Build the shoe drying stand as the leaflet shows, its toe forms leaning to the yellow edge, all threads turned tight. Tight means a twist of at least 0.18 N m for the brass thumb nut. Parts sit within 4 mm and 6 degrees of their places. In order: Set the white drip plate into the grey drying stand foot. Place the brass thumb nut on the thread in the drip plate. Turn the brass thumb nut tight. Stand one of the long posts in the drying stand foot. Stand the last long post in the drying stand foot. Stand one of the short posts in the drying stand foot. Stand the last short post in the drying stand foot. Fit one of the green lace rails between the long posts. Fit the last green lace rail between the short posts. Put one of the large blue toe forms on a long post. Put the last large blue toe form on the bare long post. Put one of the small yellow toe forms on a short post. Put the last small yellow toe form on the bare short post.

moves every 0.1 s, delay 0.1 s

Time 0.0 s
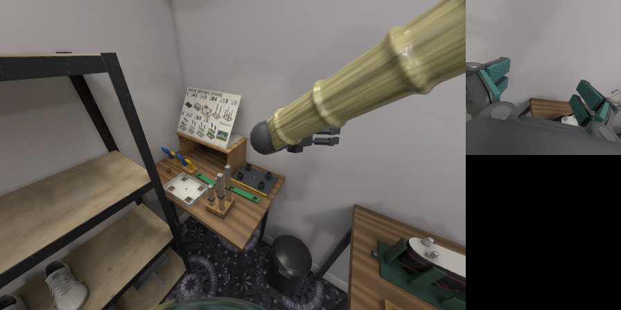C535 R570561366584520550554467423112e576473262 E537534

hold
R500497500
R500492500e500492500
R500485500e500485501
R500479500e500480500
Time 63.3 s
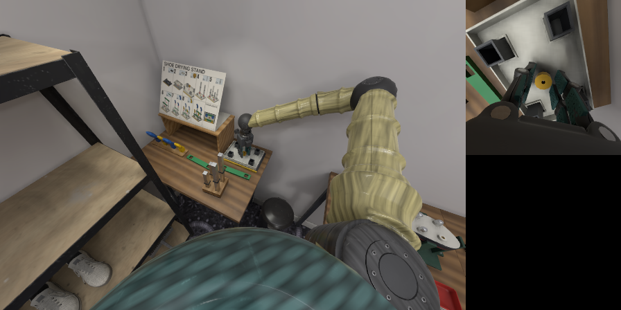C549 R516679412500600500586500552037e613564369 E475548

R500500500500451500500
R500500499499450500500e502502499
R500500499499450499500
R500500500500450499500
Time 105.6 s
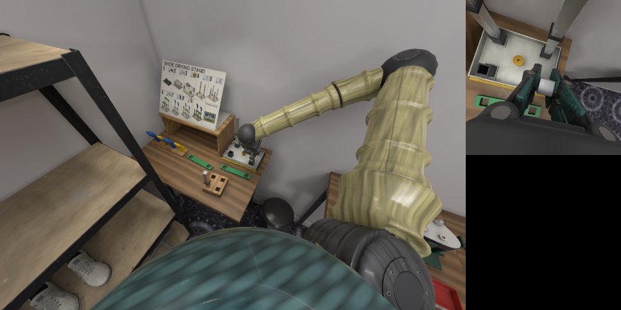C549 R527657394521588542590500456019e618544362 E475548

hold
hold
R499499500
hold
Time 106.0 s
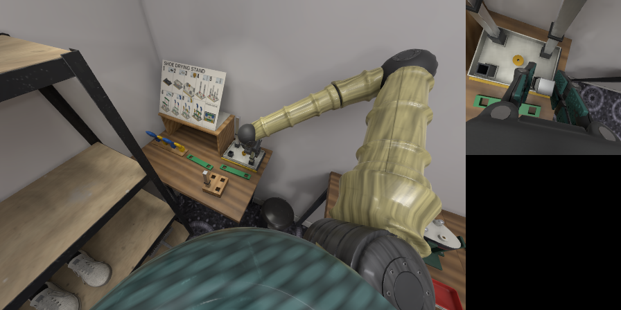C549 R527657394521588542590500456038e618544362 E475548

hold
hold
R498490496
R496479493
R495472490
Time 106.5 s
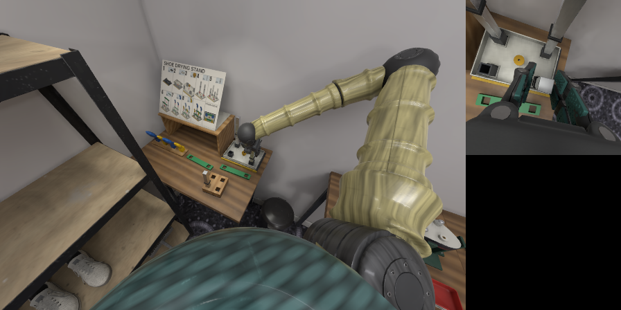C549 R526654393521588542590500456038e618544361 E475548

R493469488500501500500
R486468485
R479469481500499500500
R470475475
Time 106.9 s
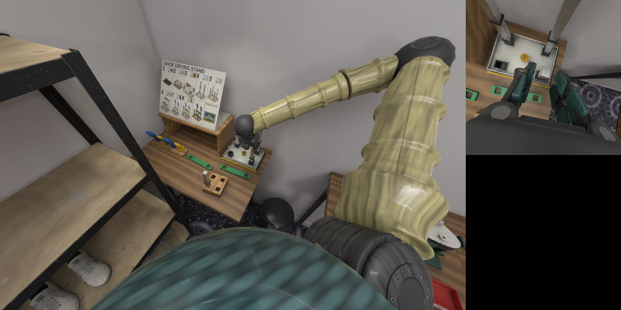C549 R522641387521588543590500456038e618537359 E475548

R462480471500499500504
R458486470500498500500
R458490470500498500500
R458492469499498500500e451486516
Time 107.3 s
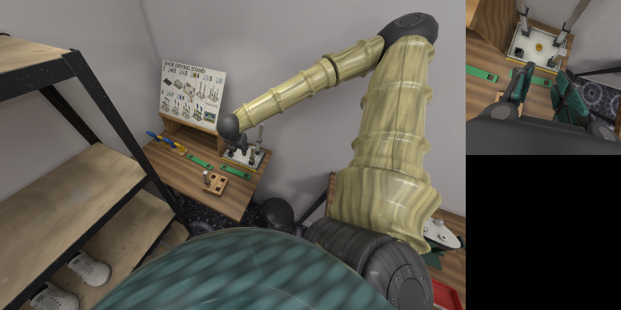C549 R506633375519588544591501458042e603528364 E475548

R458493468499498501500
R457495469500498501500
R457497469500498500500
R456501470499498500500
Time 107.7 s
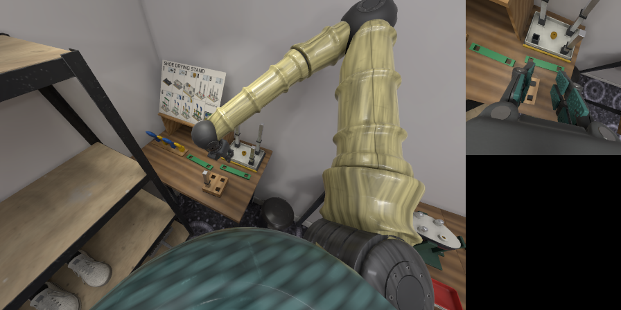C549 R488630360518588544592501461042e580521370 E475548

R456505472499498501500
R460512476e444505508
R466518481500499501500e451512508
R478520491
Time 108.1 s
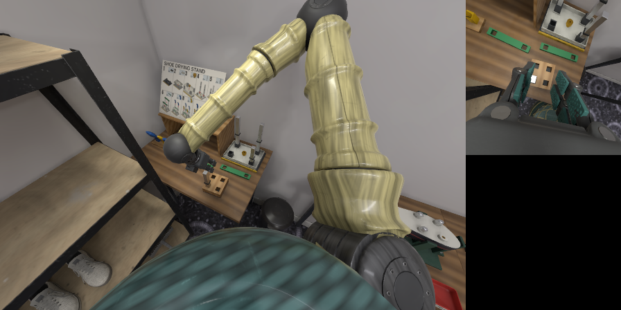C549 R470634349517588544593501463042e553519373 E475548

R490518498500499500500
R497511501
R500504500
hold
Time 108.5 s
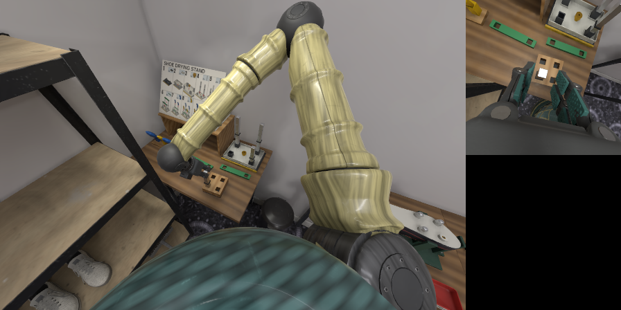C549 R466640347517588544593501464042e542524375 E475548

hold
hold
R501509503499500500500
R502518506
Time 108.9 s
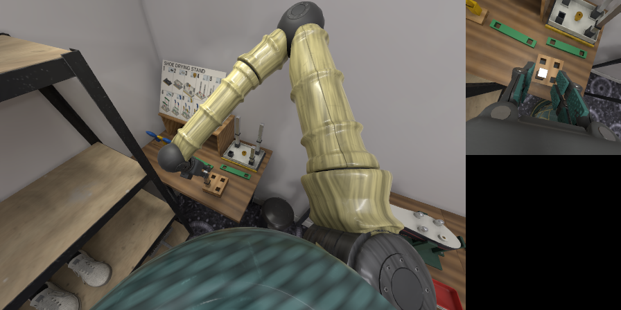C549 R466640347516588544593501464042e543524375 E475548

R503525508499499501500
R503527508
R503525507
R502522506
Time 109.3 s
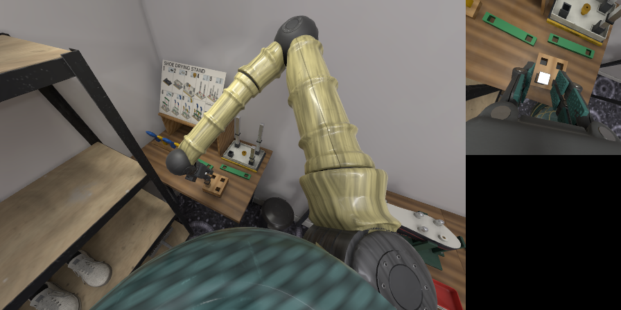C549 R467651351515589543594501465042e543530377 E475548

R502518506
R502514504
R501508502
hold
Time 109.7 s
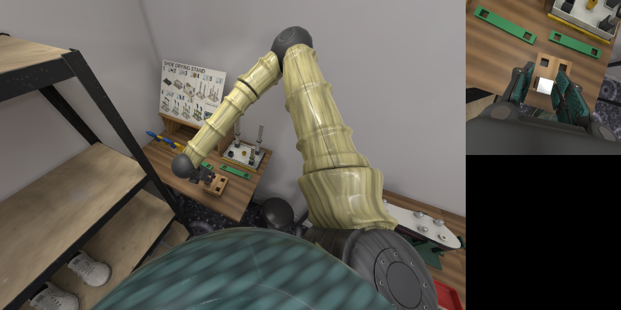C549 R468658353515589543594501465042e542536379 E475548

hold
R500499499500500500467
hold
R500500500
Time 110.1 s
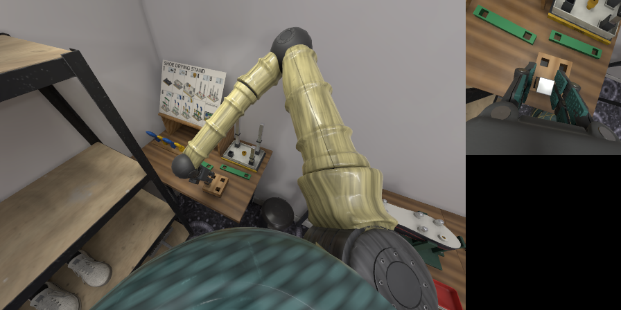C549 R468659353515589543594501465028e542536380 E475548

hold
hold
hold
R500490500
R500479500
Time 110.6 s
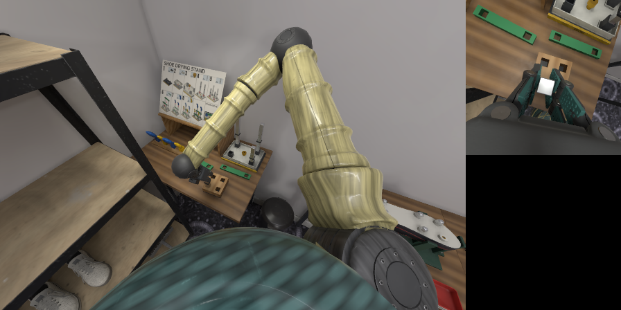C549 R468659353515589543594501465019e542536380 E475548

R501472501
R503471504e515484493
R509471517500501499500e528484494
R517474530500502499500e540486493
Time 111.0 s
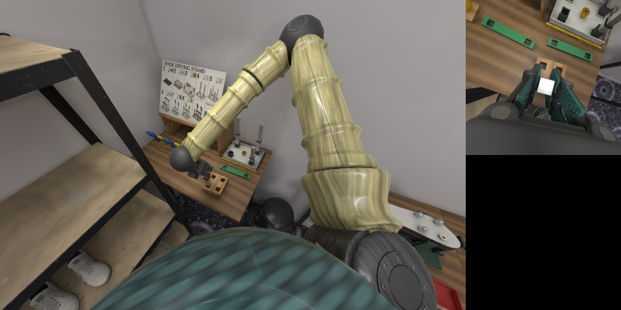C549 R469648354515589543594501465019e547529377 E475548

R523479539500502500500e548492493
R525485543501502500500e546496493
R525489545501503500500
R523490546
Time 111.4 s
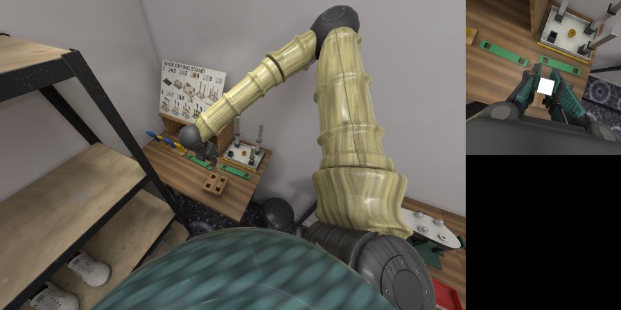C549 R477639370517589543593501462019e566525374 E475548

R522492547501502499500
R523494548501503499500
R522500547
R521506545500502500500
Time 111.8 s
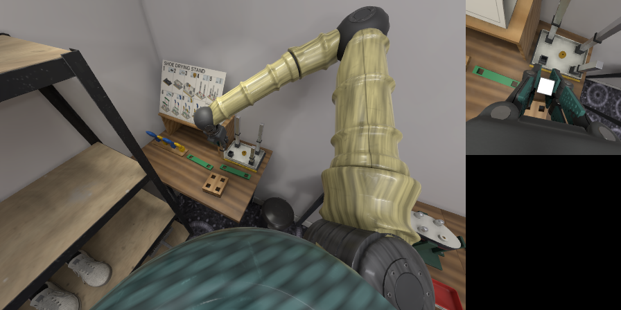C549 R487635391519589542591501458019e582526371 E475548

R518514537
R513519527501501500500
R506519514
R501515504
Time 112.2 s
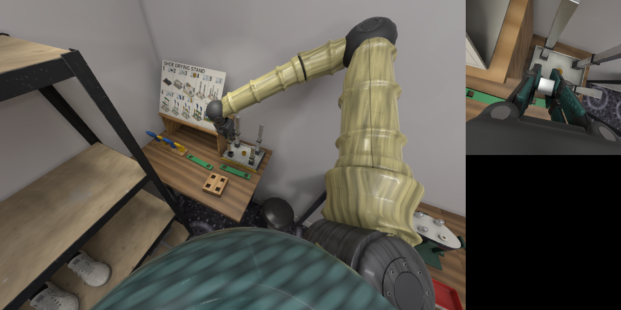C549 R495641408520589541590501456019e588531371 E475548

R499508499
R499502499
hold
hold
hold
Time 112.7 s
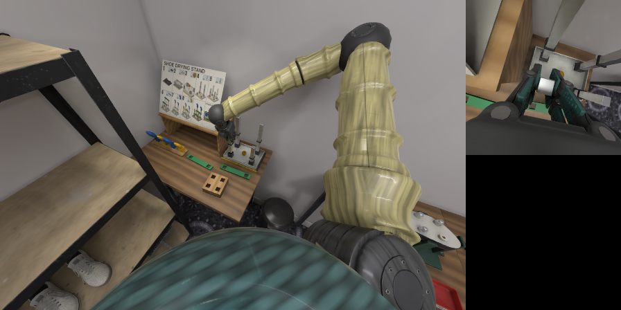C549 R496645409520589542590501456019e587533373 E475548

hold
hold
hold
R499499499
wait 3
R500501500
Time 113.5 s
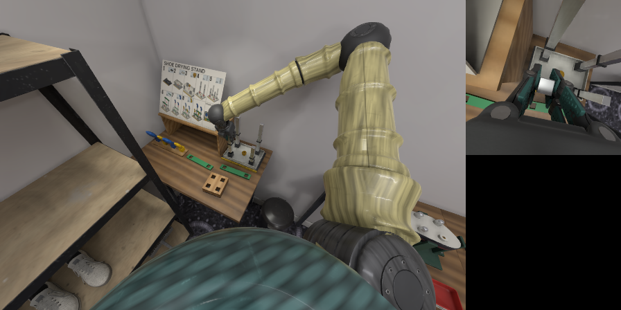C549 R496645409520589542590501456019e587533373 E475548

R500504500
R500505499
R500505499
R500505499
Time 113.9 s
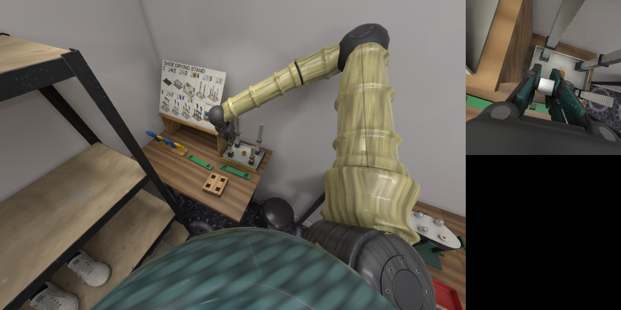C549 R496646409520589542590501456019e587533373 E475548

R500505499
R500505500
R500506500
R500506499
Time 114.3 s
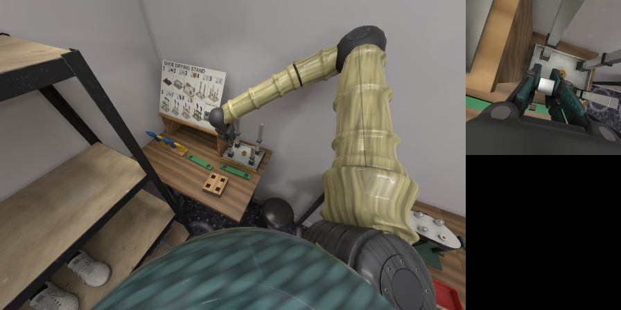C549 R496649409520589542590501456019e586534374 E475548

R499505499e500506502
R499504500
R500505500499501500500
R500505500
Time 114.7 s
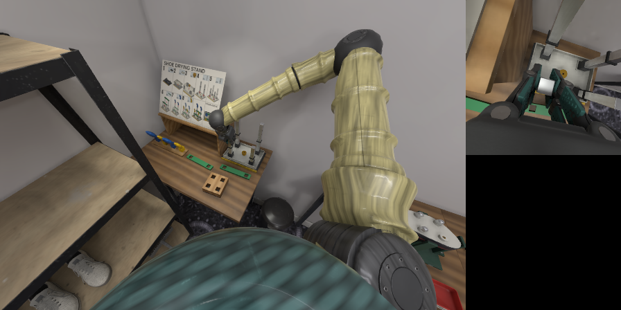C549 R496651409520589542590501456019e586536374 E475548

R500505499500500500500
R500505499
R500505499
R499505500
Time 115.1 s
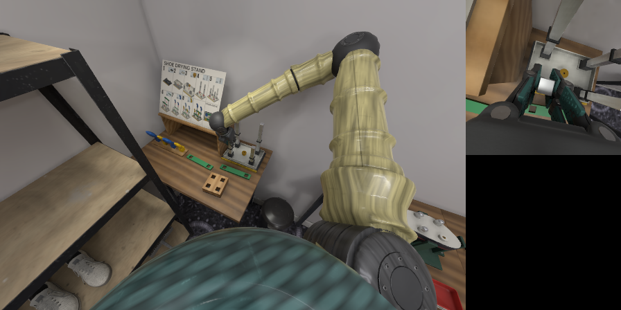C549 R496654409520589542590501456019e585538375 E475548

R499505500
R500505499
R500505499
R500505499
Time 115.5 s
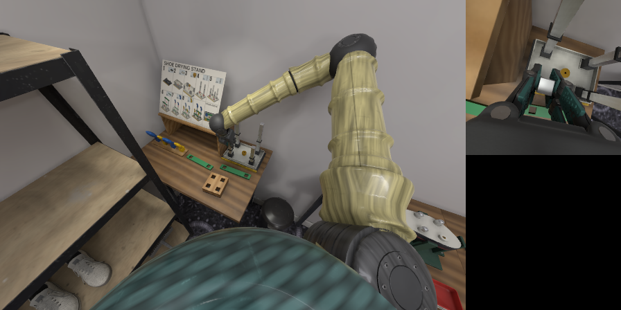C549 R496656409520589541590501455019e584539376 E475548

R500504500
R500500500
hold
hold
hold
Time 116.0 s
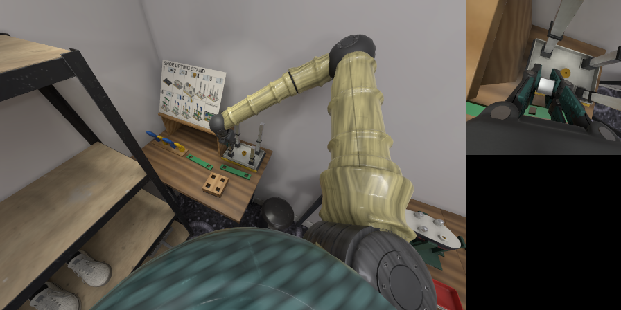C549 R496657409520589541590501455019e584539376 E475548

hold
hold
R499500499500500500519
hold
hold
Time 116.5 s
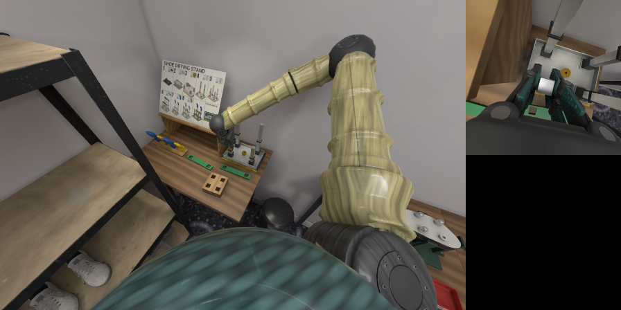C549 R496657409520589541590501455023e584539376 E475548

R500499500
hold
hold
hold
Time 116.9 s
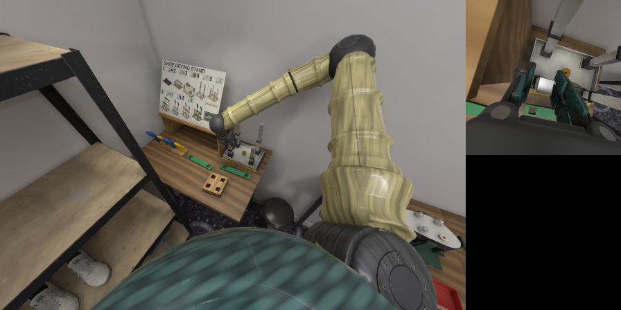C549 R496657409520589541590501455038e584539376 E475548

hold
hold
hold
hold
hold
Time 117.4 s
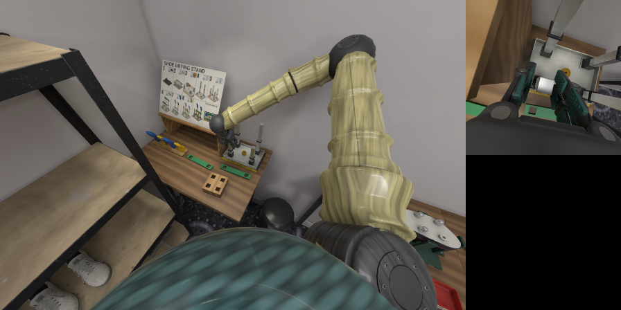C549 R496657409520589541590501455038e584539376 E475548

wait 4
R498489496
R496478492
R494470490500499500500
R494469488499498499500
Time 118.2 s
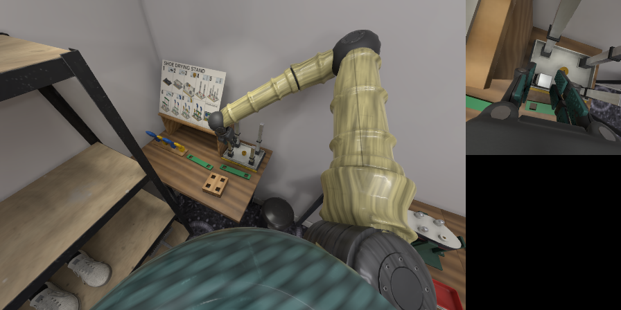C549 R495651407520589541590501456038e585537375 E475548

R497475485498492499500
R500485482497486499500
R503495481496483498500
R503502481495482498512
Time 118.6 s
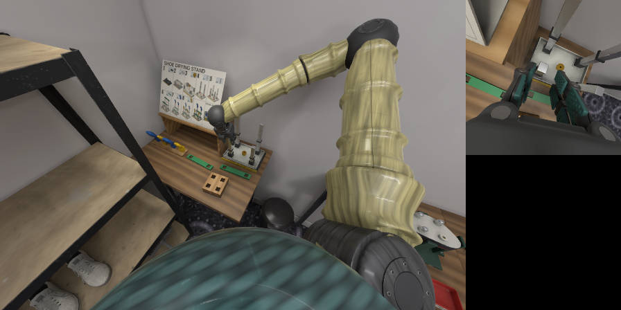C549 R494642400515590541595498470038e589531371 E475548

R503507483495482498500
R504509485495482498500
R504510486495482499500
R504510488495482499500
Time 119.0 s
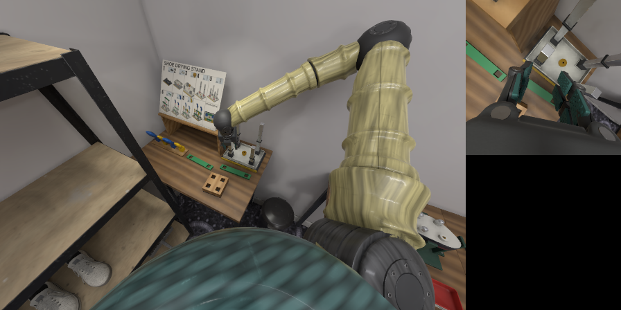C549 R496645393506592538600494498050e596531369 E475548

R503511489495482498500
R503512491495482498500e513509498
R503513492496482499500
R503513492496482499500
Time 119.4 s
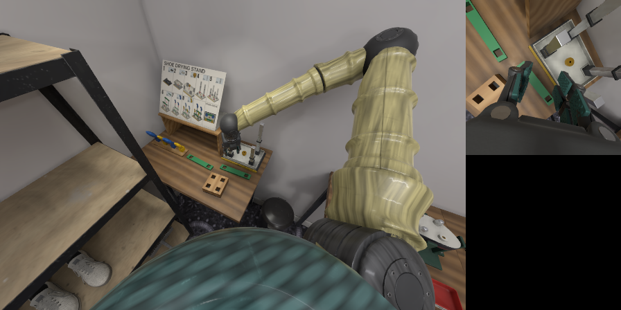C549 R498650388499595532596492526050e602535368 E475548

R503513493495482499500
R503513493495482498500
R503514493495482498500
R503514494496482499500
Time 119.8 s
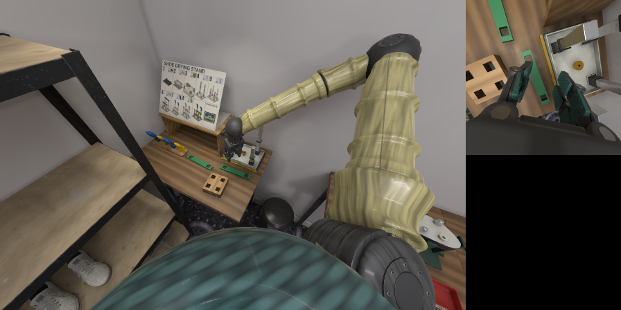C549 R499656385494597524585493553050e605537367 E475548

R504515495496482499500
R504516495495482498500
R503516494495482498500
R503517494496482499500
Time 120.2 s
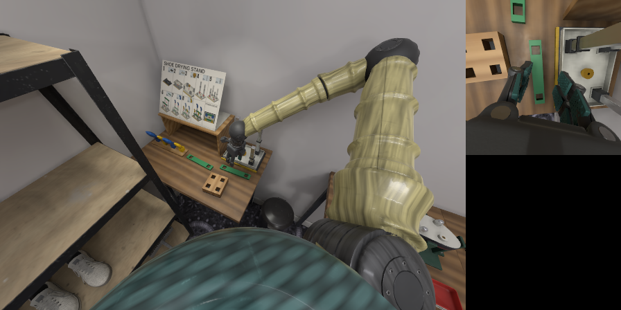C549 R501663383490598515567495574050e606540367 E475548

R503519496496483499500
R503519497496484498500
R501517498497488499500e495510505
R500513499498492499500
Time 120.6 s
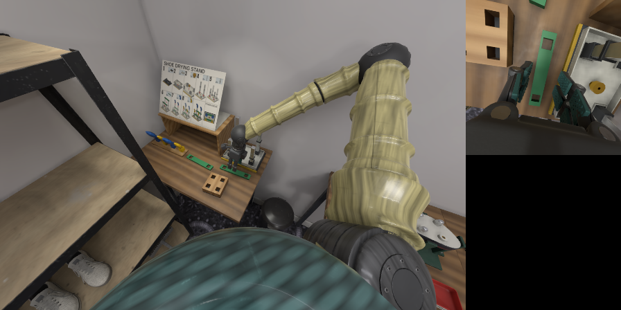C549 R502672381490599506546499589050e604542369 E475548

R500506499499496500500
R500502499
R500500499500500500500
hold
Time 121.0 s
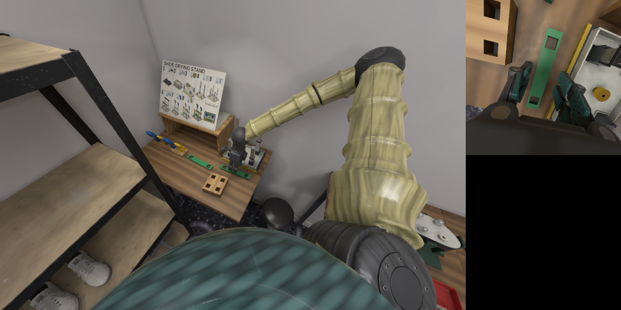C549 R502674381490599504541500591050e604545370 E475548

R499499500
hold
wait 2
R499506499
R498513499
